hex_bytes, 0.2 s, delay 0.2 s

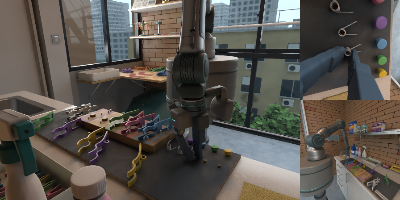R 123 319 514, 9 99 4, 92 -10 37, 13. Base. Camera 347, -1 28 96, 100 3 0

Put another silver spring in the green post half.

7F88097BB800800800E66800800800
